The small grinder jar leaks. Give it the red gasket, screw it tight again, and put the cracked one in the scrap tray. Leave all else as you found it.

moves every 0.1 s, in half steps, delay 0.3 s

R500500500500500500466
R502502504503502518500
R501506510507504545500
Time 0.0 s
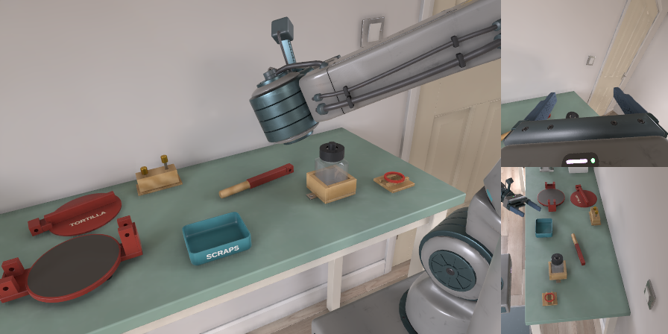C528 R529536398535507593588463470110e589504320

R503512518513508575500
R504518524517514599500
R508524533518520612500
R511530537516526615500
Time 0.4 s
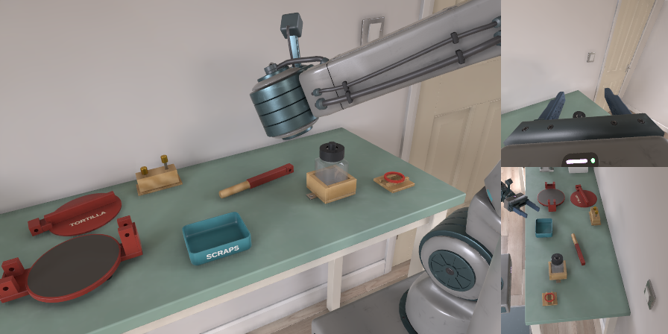C528 R529537399535512593593482467076e589504320

R511534541514532615500
R513538545512536615500
R513540547510544613500
R515542547506550611500
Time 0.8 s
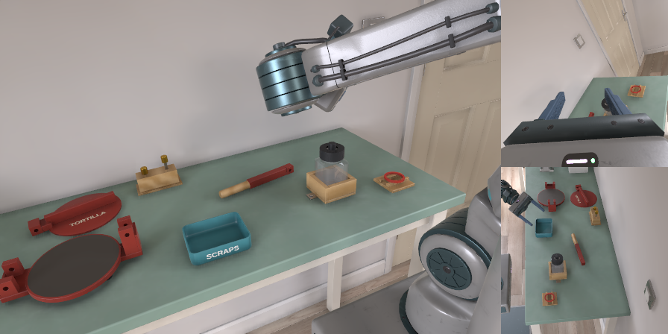C528 R531542406534529589570556455076e589505318

R515544547504556607500
R517546545503560604500
R517546541501568602500
R515546539497574598500
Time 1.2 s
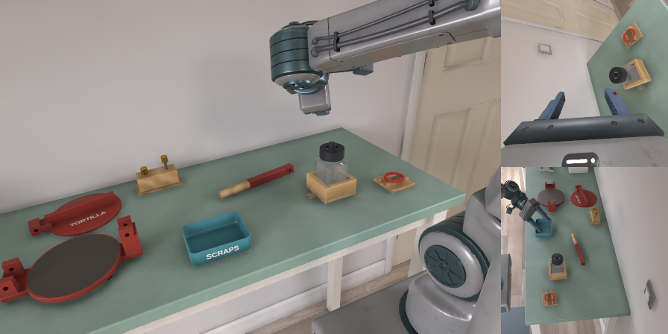C528 R534551415532550581493586449076e586504318

R514546535493580592500
R514546531492586586500
R514544525492592580500
R515542521491596576500
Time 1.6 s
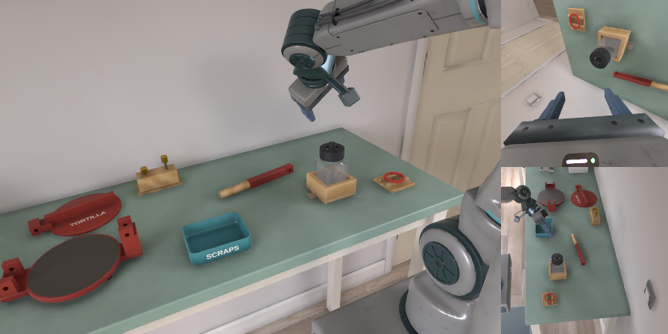C528 R537560424525571565419553474076e582503321

R513538517489600569500
R513536513486602561500
R511534509484606555500
R510530503484608549500
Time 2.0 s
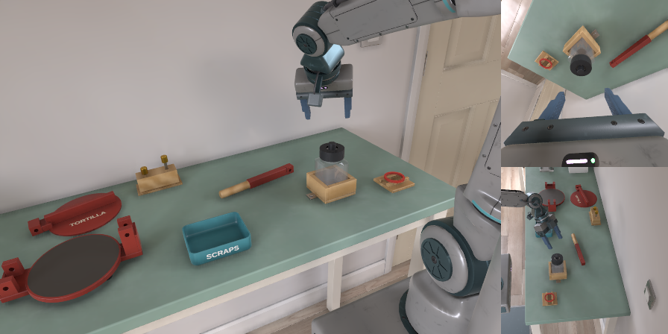C528 R539569428518588545406501535076e577501329

R510526501485612541500
R508522499483614535500
R508520497484614531500
R506516494484614525500
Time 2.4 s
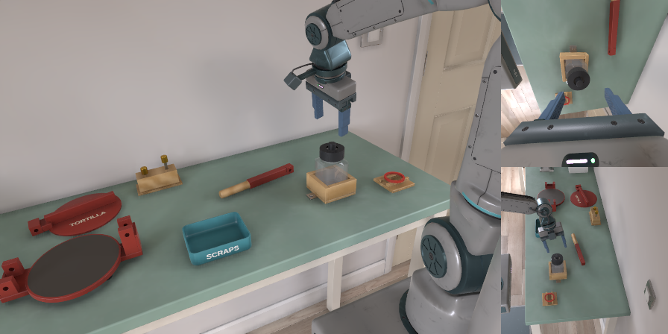C528 R541576430509597524462482591076e575500338

R506512494485604517500
R504508496485586511500
R504504496489558507500
hold
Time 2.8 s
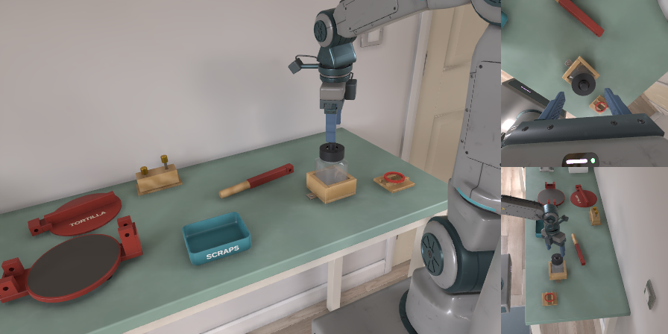C528 R543579429503600507543493590076e574500346

R500500500500506500500
hold
hold
R500502500
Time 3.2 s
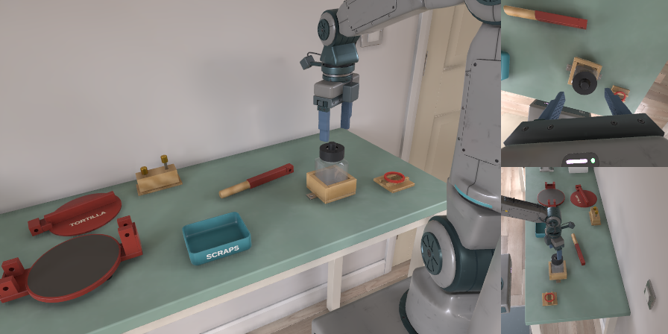C528 R543580429500600500571500570076e575500349

R498518506
R493536510
R493552510
R496556504
R500546500
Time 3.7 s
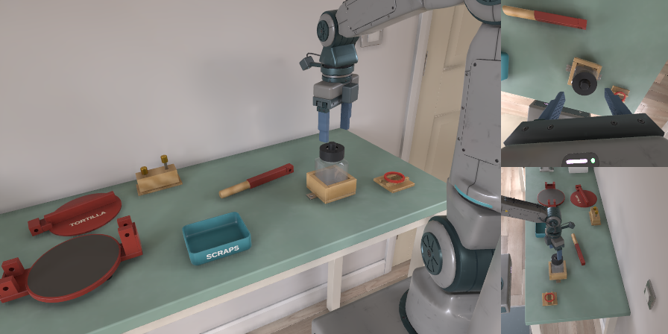C528 R543581429500600500571500570076e575500350

R500532500
R500520500
R500514500
hold
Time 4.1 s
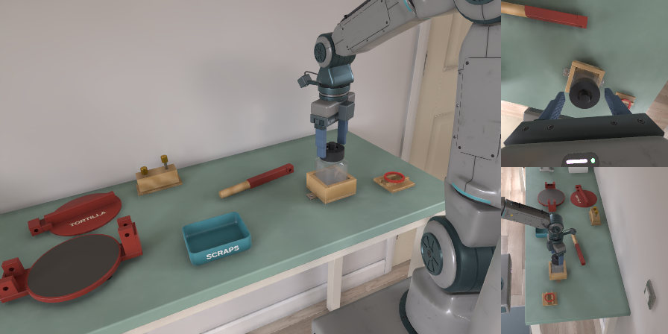C528 R542592430500600500571500570076e575501355

hold
R500498500500500500469
hold
R500500500
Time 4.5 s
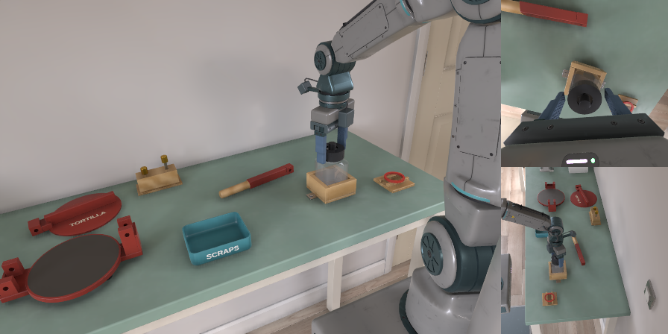C528 R542595430500600500571500570076e575501356

hold
hold
hold
R500500500500454500500
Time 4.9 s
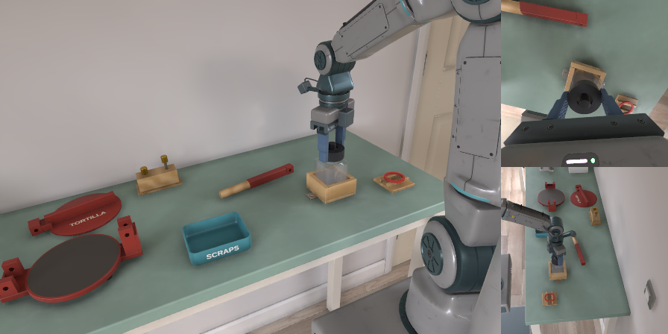C528 R542595430500600500571500570058e574501356

R500500500500406500500
R500500500500384498500
R500500500500384498500
R500500500500382496500
R502500500500382496500
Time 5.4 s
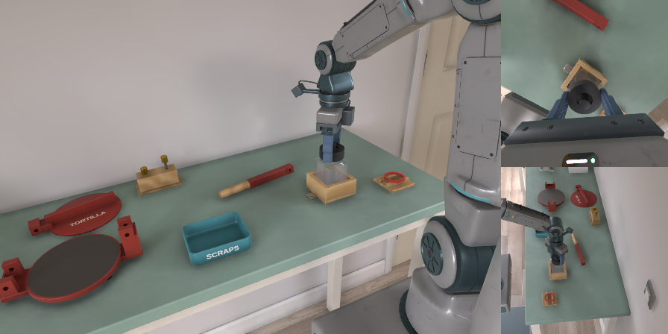C528 R542595430500600500536500593058e575501356

R502500500500382496500
R502500500500382498500
R500500500500382498500
R500500502500382496500
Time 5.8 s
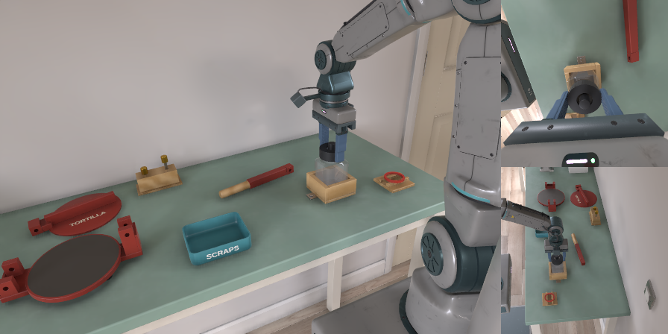C528 R542595430500600500455500590058e575501356

R500500502500382496500
R502500502500384496500
R502500500500384496500
R502500500502382496500
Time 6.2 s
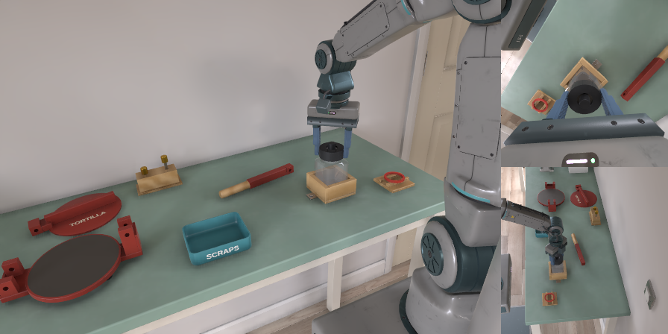C528 R542594430500600500404500526058e575501356

R502500502502382496500
R502500502500382496500
R502500502502382496500
R502500502502382496500
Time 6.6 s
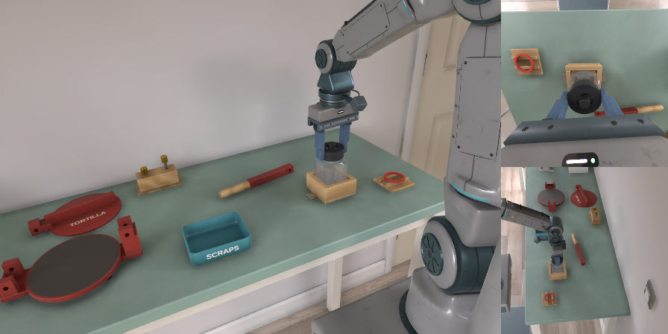C528 R542594430499600500416499446058e575501356

R500500502504382496500
R500500502504382496500
R500500502504382498500
R500500502504382498500
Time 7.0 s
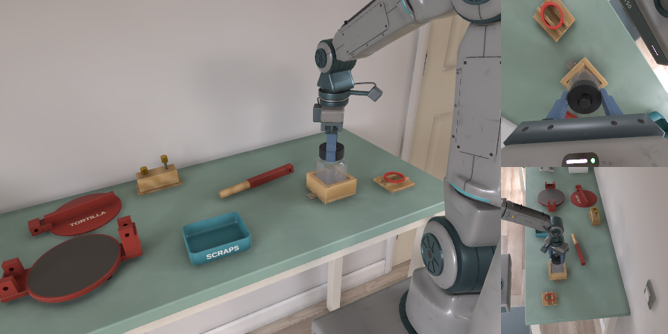C528 R542594430499600498483498401058e575501356

R500500502502382498500
R500500502502382498500
R500500502502382500500
R500500502502390500500
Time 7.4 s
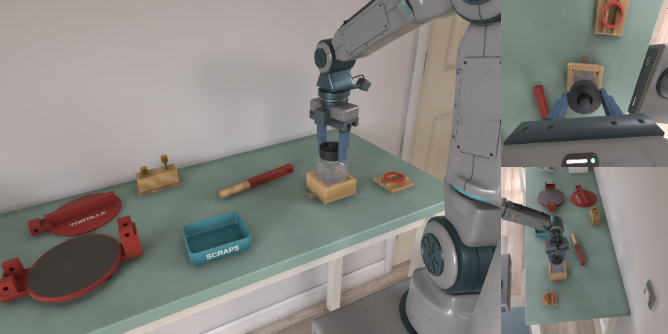C528 R542594430500600499562499422058e574501356

R498500502502430500500
R498500502502472500500
hold
hold
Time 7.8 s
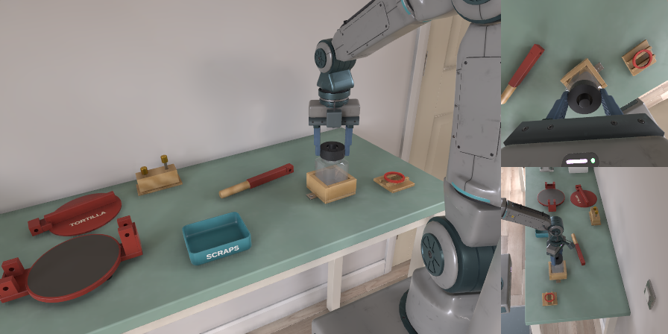C528 R542594430500600499599499489058e574501356

R500500500502502502512
R498500500502512502500
R498500500500550502500
R500500502500590502500
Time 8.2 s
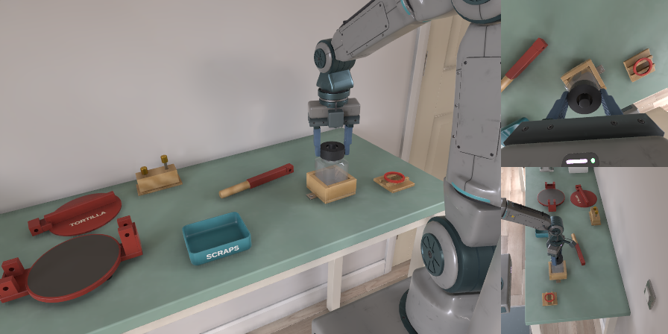C528 R542594430501600500600499494058e574501356

R502500502500612502500
R500500500502616502500
R500500498500618502500
R500500500500618502500
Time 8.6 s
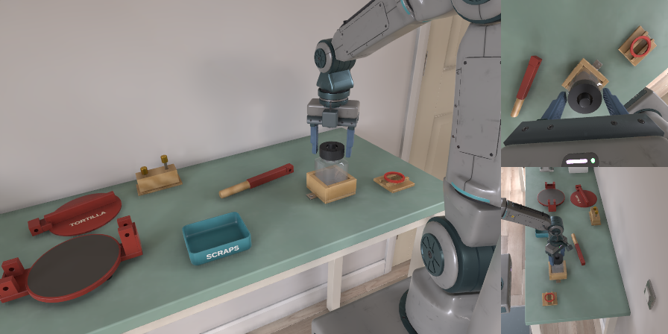C528 R542594430500600500588500452070e574501356

R500500502500618502500
R500500500500618502500
R500500500500618502500
R502500500500616502500
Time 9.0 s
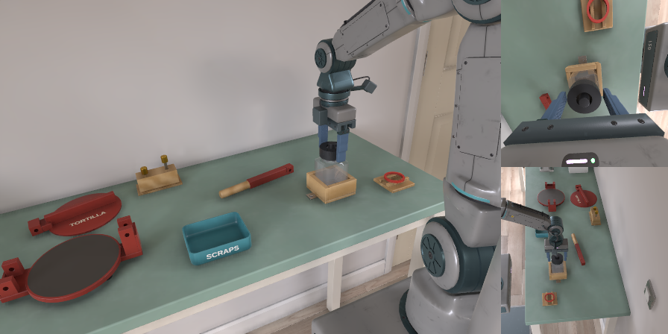C528 R542594430500600500523500403070e574501356

R500500500500616502500
R500500500500618502500
R500500500500618502500
R500500500500618502500
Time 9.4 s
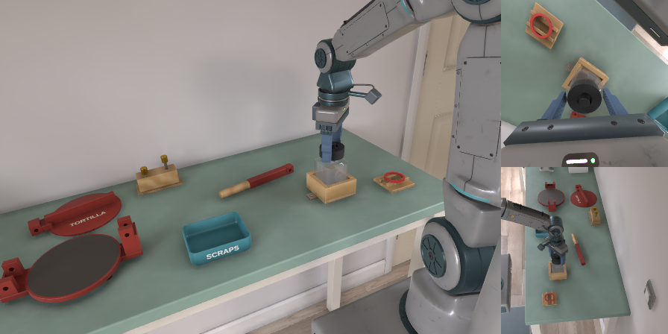C528 R542594430500600500444500417070e574501356

R500500500500616502500
R500500500500616502500
R500500500500618502500
R500500500500618502500
